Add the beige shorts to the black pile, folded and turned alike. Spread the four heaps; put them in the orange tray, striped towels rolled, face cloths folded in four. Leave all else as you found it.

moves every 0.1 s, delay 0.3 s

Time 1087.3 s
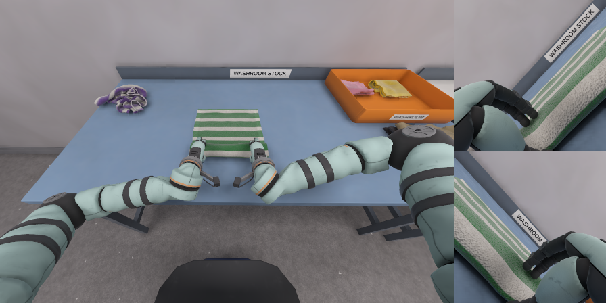C553 R522615334501585552501448585036t513515605i518564606m503563605e590560294 L477615334501585553499553415036t512485605i518436606m503437605e403595274 E500540

R501500501t504534484i499476490m501487495 L500499501t501495498i500506498m500502499
R500500501t503523489i499483493m501490496 L500500501t502481494i499514495m500507498
Rt502515493i500488495m500494498 L500500501t503472489i499520492m500510496
R500499501t501510496i501490497m500497500 L500500501t502479492i499514495m500507498
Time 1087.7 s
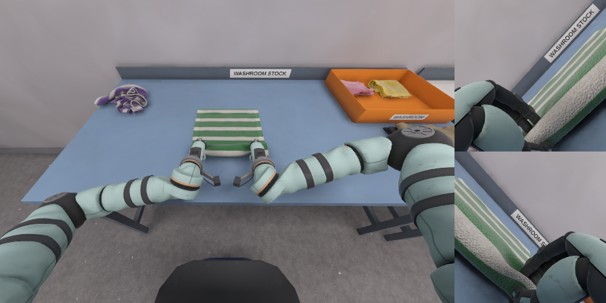C553 R523615334501585553502447585005t514533601i517549603m504553604e590560294 L477615335501585553499553415022t512479605i518445606m503444605e403595274 E500540

R500500501t501505499i501493499m500499501 L500499501t501486495i500510497
R500500501t500502500i500495499 L500499501t501491498i500507499m501502500
Rt499501501i500496500 L500500501t500495499i501505499
R500499501t499500501i500497500 Lt500496499i500504499m500502500
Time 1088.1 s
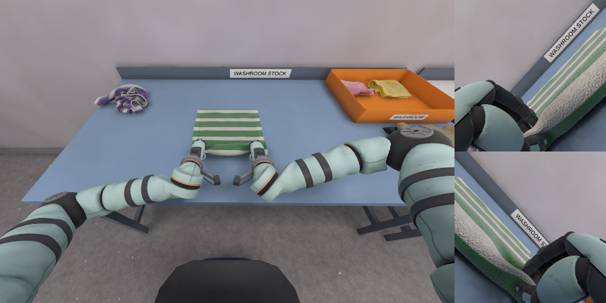C553 R523615335501585553502447585002t514534601i517549604m504549603e590560294 L477616336501585553499553415006t513469602i517452604m503449604e403595274 E500540

Rt499499501i500498500m499500501 L500499500t500497499i500504499m500502500
Lt499498500i500502500
Rt499499500 Lt499499500m500501500
R500499499i500499500m500499500 Lt499499500i500501500
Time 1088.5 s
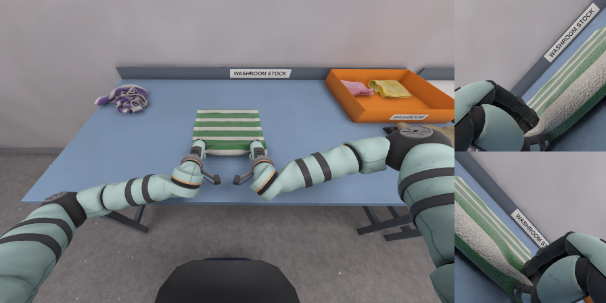C553 R523616336501585553502447585004t514532603i518548605m504548604e590560294 L477616336501585553499553415008t514471603i518452605m504449605e403595274 E500540

Lt500499500
hold
Rt500499500 Lt500499500
hold
R500499500499500500500i500501500
R500497502495500500500e499488502 L500497502495500500500t500499500
R500494504490500500500 L500495504490500501500
R500493504488500500500 L500494504488500501500e504490511
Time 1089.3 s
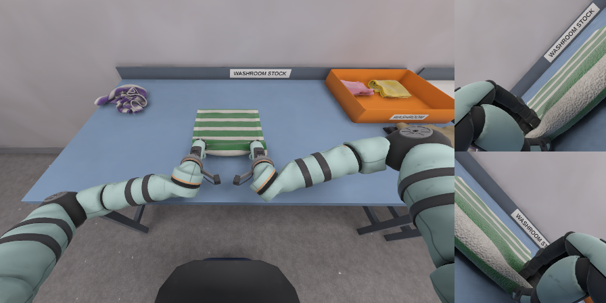C553 R523616336501585553502447585007t513529604i518548605m503548605e590560294 L477616337501585553499553415011t513474605i518452605m503449605e403595274 E500540

R500493504488500501500m500501500 L500493505488500500500e504489512
R500493504488500501500 L500493505488500500500
R501493504488500500500 L501493504488500500500
R500493505488500500500 L501493504488500500500
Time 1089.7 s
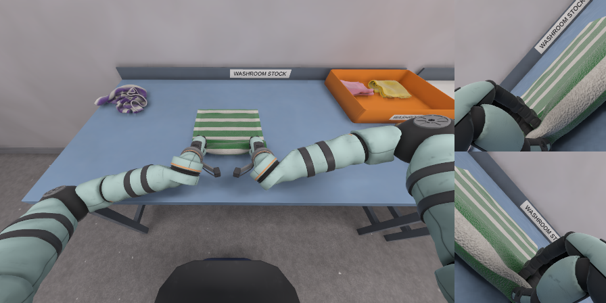C553 R523614337501592540502460592007t513529604i518549605m503548605e590554295 L477615338500592540498540408011t513475605i518452605m503450605e404592277 E500540

R500494505488500500500 L500493505489500500500
R501494506489500500500e497487501 L500494506489500500500
R500494506489500501500e497488501 L500494506489500501500
R500494506489500501500 L500494506489500500500
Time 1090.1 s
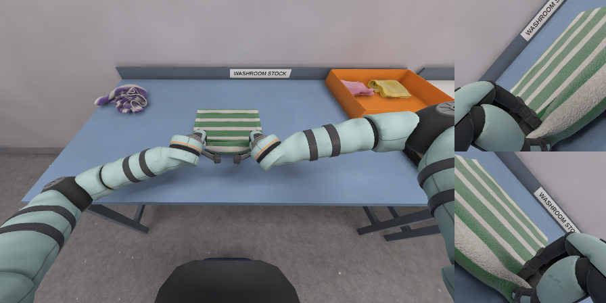C553 R523613339501597522502478597008t513529604i518549605m503549605e590547295 L477613340501597522498522403011t513475605i518452605m503450605e406588281 E500540

R500494506489500500500 L500494506489500500500
R500496507489500500500 L500495507489500500500
R500497507489500500500 L500496507490500500500
R501497507490500500500 L500497507490500500500
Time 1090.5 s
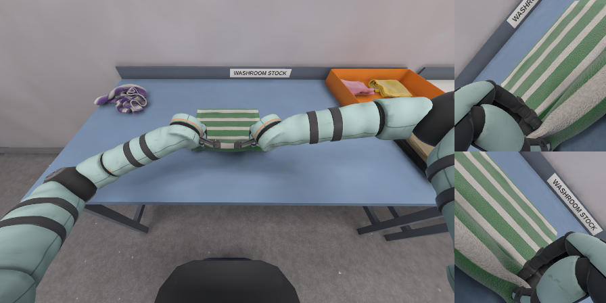C553 R523611341500600505502495600008t513529604i518549605m503549605e590542295 L477611342500600505498505400011t513474605i518452605m503450605e409584285 E500540

R500497507490500500500 L500497508490500500500
R500497507490500500500 L501497507490500500500
R500497508490500501500 L500498507490500501500
R501499509489500501500 L500499509489500501500
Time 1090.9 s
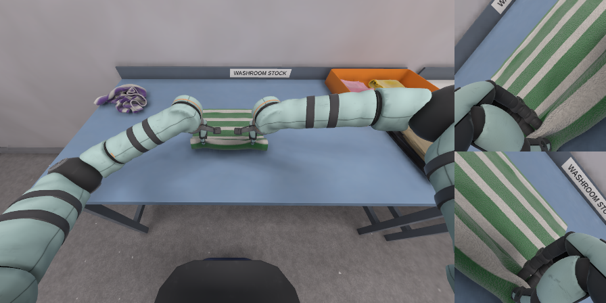C553 R523610345500599489502511599008t513529604i518549605m503549605e588540295 L477610345500599489498489401011t513474605i518452605m503450605e413580289 E500540

R501501510488500500500 L500500511488500500500
R500501511488500500500 L500501511488500500500
R500501511489500500500 L500501511489500500500
R500503510490500500500 L500502510490500500500
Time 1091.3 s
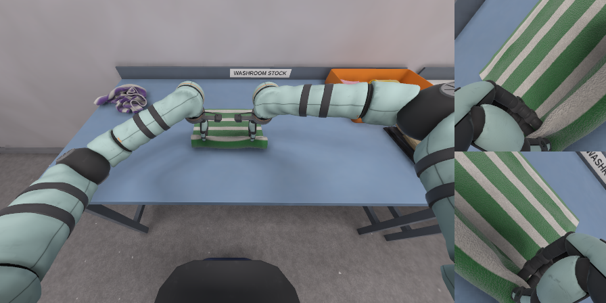C553 R523610348499596472502528596008t513529604i518549605m503549605e584541297 L477610349499596472499472404011t513474605i518452605m503450605e418576293 E500540

R500503508492500500500 L500503508492500500500
R500503508493500500500 L500503508493500500500
R500503508493500500500 L500503508494500500500
R500504508494500500500 L500504507495500501500
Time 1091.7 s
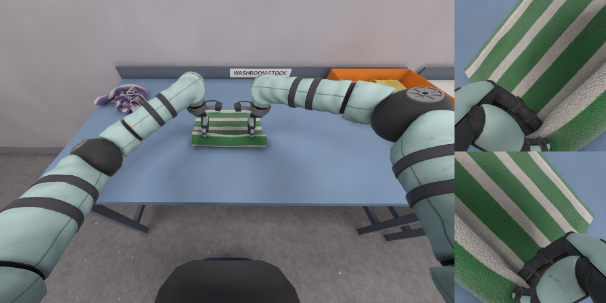C553 R523611353499589455502545589008t513529604i518549605m503549605e576544299 L477611354499589455498455411011t513474605i518452605m503450605e427572296 E500540

R500504507496500500500 L500503506496500501500
R501502503 L500501503498500500500
R501499499500500500500
R500498498
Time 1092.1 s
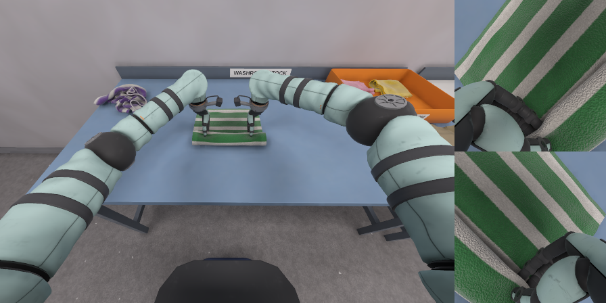C553 R523613357499584446502554584008t513529604i518549605m503549605e568549301 L477614357499584446499446416011t513474605i518452605m503450605e435569298 E500540

hold
hold
hold
hold
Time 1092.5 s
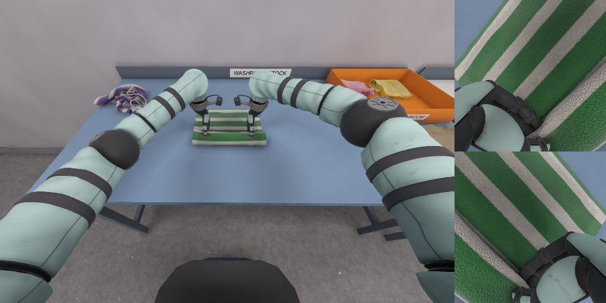C553 R523614357499584445502555584008t513528604i518549605m503549605e566550301 L477614358499584445498445416011t513474605i518452605m503450605e438568299 E500540

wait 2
R500499502501500500500 L499499501501500500500
R500500504502500500500 L499500504502500500500
R501500502
R501499500
hold
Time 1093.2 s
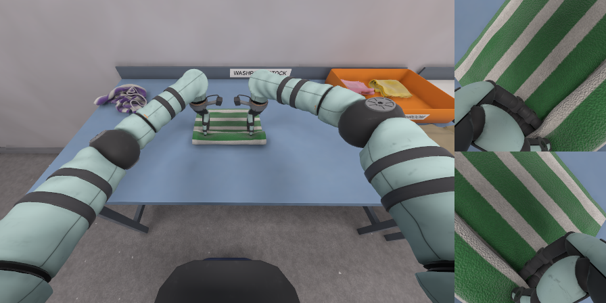C553 R523614359499584446502554584008t513528604i518549605m503549605e565550301 L477614359499584446499446416011t513474605i518452605m503450605e438568299 E500540

L500498498
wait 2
R500499497 L500498497
R500498495 L500498495 B502500500
R500498493 L500499492 B505500500
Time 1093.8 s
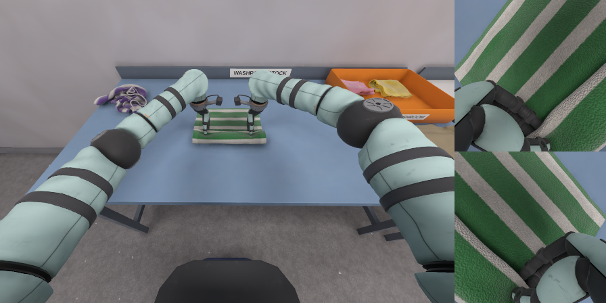C553 R523614359499585447502553585008t513528604i518549605m503549605e565551301 L477614360499585447499447415011t513474605i518452605m503450605e439567299 E500540

R500499491 L500499491 B508499500
R500500489 L499499489 B511499500
R500499487 L500499487 B513500501
R500498485 L500499485 B513500501
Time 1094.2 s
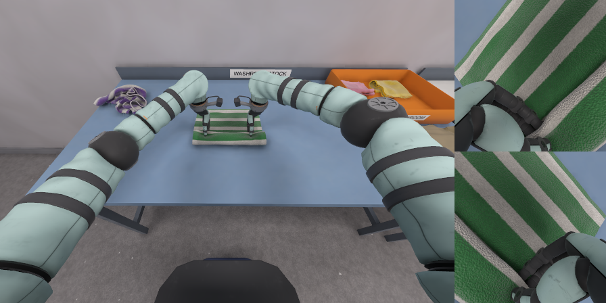C553 R523614358499585447502553585008t513528604i518549605m503549605e566550301 L477614358499585447499447415011t513474605i518452605m503450605e437569299 E500540

R500498484e509494498 L499498484 B514499500
R500498483 L499497483 B514499500
R500498485 L500498485 B514499500
R500498486 L499499486 B513499500
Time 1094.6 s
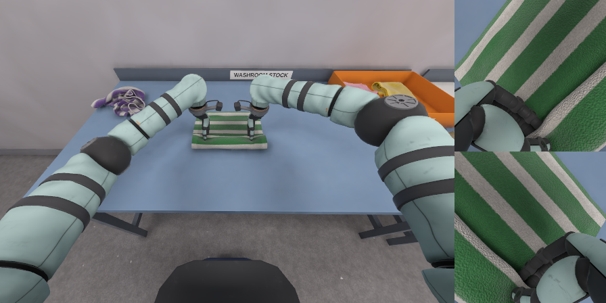C553 R523615351499585447502553585008t513528604i518549605m503549605e572548299 L477615352499585447499447415011t513474605i518452605m503450605e432572296 E500540

R500499487 L500499488 B512499501
R500499489 L500498489 B510500501
R500498491 L499498491 B508500500
L499498494 B505500500
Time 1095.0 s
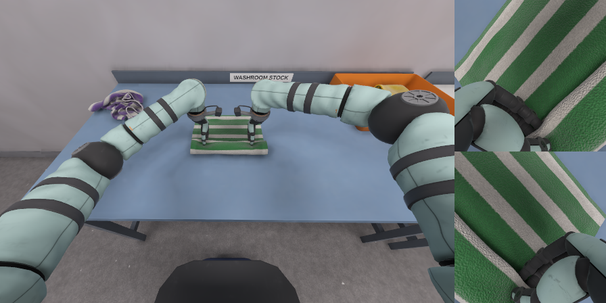C553 R523615346499585447502553585008t513528604i518549605m503549605e576546299 L477615346499585447499447415011t513474605i518452605m503450605e426574295 E500540

R500498497
L500498498
hold
hold
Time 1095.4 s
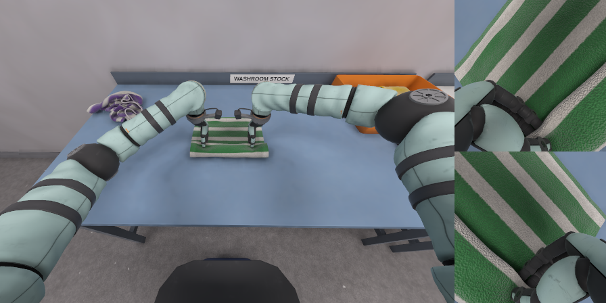C553 R523615343499585447502553585008t513528604i518549605m503549605e578545298 L477615344499585447499447415011t513474605i518452605m503450605e424574294 E500540

hold
R500498500501500500500t499499501i500501501m500501501
R500497501503500500500t499491501i500509501m500509501
R500497500505500500500t499482501i500519501m500519501
